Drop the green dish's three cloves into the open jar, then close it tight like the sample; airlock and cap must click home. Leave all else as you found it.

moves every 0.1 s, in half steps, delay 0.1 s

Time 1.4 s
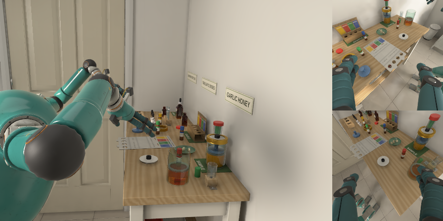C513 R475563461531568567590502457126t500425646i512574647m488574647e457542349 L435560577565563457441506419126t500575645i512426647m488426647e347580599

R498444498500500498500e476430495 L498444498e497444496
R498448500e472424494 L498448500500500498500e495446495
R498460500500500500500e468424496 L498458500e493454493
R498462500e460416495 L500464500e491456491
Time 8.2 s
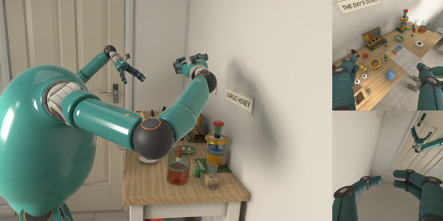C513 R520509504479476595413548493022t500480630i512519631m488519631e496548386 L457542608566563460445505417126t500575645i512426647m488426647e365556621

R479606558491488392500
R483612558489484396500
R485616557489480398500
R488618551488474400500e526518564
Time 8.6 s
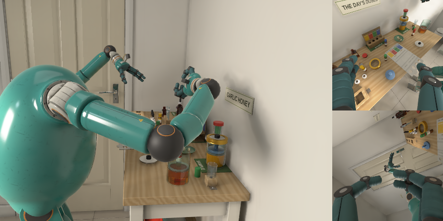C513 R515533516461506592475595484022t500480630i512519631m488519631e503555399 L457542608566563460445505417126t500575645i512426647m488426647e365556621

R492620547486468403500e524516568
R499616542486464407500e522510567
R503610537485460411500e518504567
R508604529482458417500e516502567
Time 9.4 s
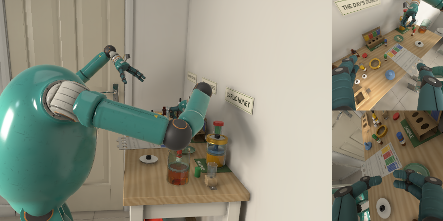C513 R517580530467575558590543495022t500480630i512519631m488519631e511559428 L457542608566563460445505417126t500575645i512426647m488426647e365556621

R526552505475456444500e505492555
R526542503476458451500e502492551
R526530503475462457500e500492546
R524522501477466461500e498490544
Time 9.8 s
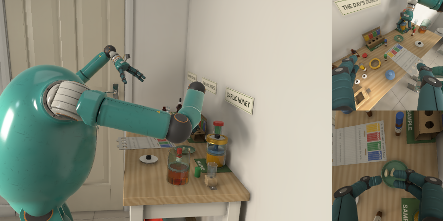C513 R524591531485593535597507523022t500480630i512519631m488519631e512558440 L457542608566563460445505417126t500575645i512426647m488426647e365556621

R522518501476470467500e497492538
R520510501479474471500e498492534
R518510498481478477500e498496528
R516502500484482480500e497494524
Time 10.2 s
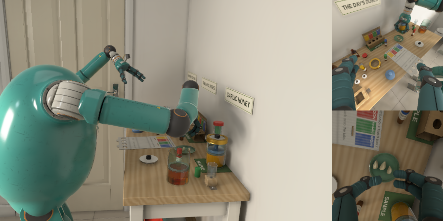C513 R529595531503598518589490544022t500480630i512519631m488519631e512556449 L457542608566563460445505417126t500575645i512426647m488426647e365556621

R512500500486484484500e497494520
R508498499489488489500e498496516
R506502499493494493500
R504500501497498496500
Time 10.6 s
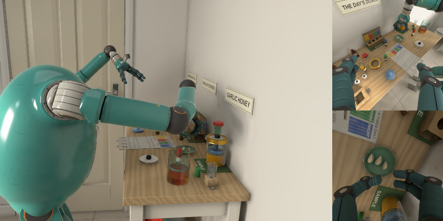C513 R532595530512599509583485554022t500480630i512519631m488519631e511555453 L457542608566563460445505417126t500575645i512426647m488426647e365556621

hold
hold
R498510502500498502500
R498524502498496504500
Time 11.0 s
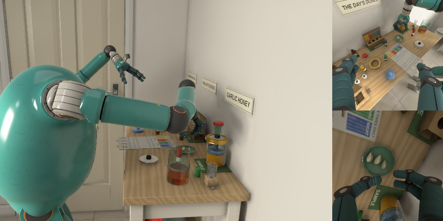C513 R532595530513599508582484555022t500480630i512519631m488519631e511555454 L457542608566563460445505417126t500575645i512426647m488426647e365556621

R496546501497492506500
R494558501495490507500
R496554501495492505500
R498542502498494504500
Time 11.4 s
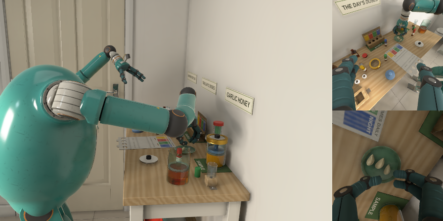C513 R531606531508600506579490560022t500480630i512519631m488519631e510558455 L457542608566563460445505417126t500575645i512426647m488426647e365556621

R498532502
R498526500t500505500i500496500m500496500
R498514498t500503499i500498499m500498499
R498508498t500504498i500497498m500497498
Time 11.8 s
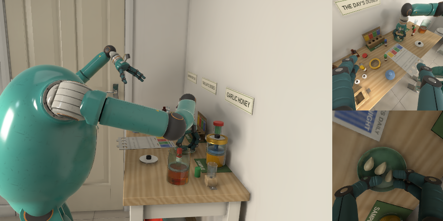C513 R530612531507600505578491562018t500482630i512517631m488517631e509561455 L457542608566563460445505417126t500575645i512426647m488426647e365556621

Rt500499500i500499500m500499500
R500504500t500501500i500498500m500498500
Rt500501501i500498501m500498501
Rt500504501i500496501m500496501
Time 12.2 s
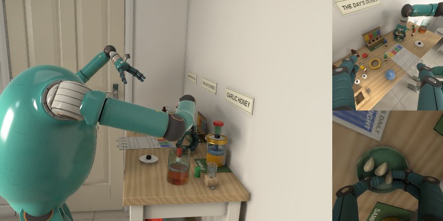C513 R530613531507600506578491561015t500483629i512515630m488515630e509562455 L457542608566563460445505417126t500575645i512426647m488426647e365556621

Rt500504500i500496500m500496500
Rt500504500i500495500m500495500
Rt500504500i500495500m500495500
Rt500500499i500499500m500499500
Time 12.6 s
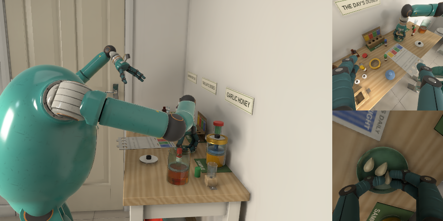C513 R530613531507600506578491561008t500487630i512511631m488511631e509562455 L457542608566563460445505417126t500575645i512426647m488426647e365556621

Rt500502497i500499498m500498498
Rt500504496i500497497m500497497
Rt500505497m500496497
hold
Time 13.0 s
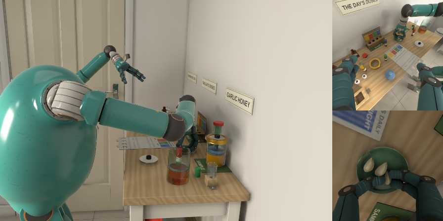C513 R530613531507600506578491561007t500487629i512510630m488511631e509562455 L457542608566563460445505417126t500575645i512426647m488426647e365556621

Rt500505498i500496499m500495498
hold
hold
R500492498
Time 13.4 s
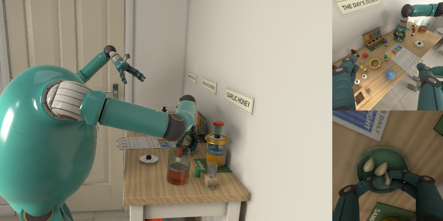C513 R530613531507600506578491561006t500488629i512510630m488511631e509562455 L457542608566563460445505417126t500575645i512426647m488426647e365556621

R500480498
R499464496502502498500
R496452487507504493500e507492475
R490438466516508482500e510498435
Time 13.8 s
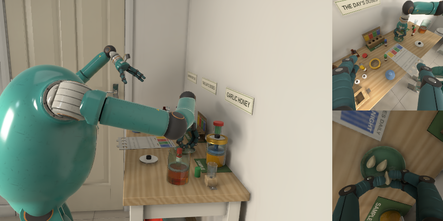C513 R530607530508599507579489560006t500488629i512510631m488511631e510560454 L457542608566563460445505417126t500575645i512426647m488426647e365556621

R487432444526512473500e511500399
R481430425532514468500e504500375
R477434414535516466500e493500368
R474436404528518473500e485490377
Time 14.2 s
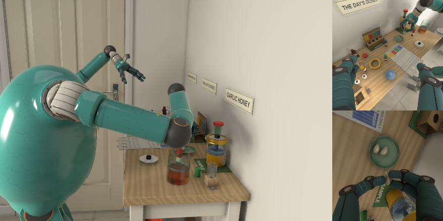C513 R527593517530592525579461548006t500488629i512510631m488511631e512560434 L457542607566563460445505417126t500575645i512426647m488426647e365556621

R473440396514520488500
R474444390502522502500
R476448388495524511500
R476458386488524519500e476430420
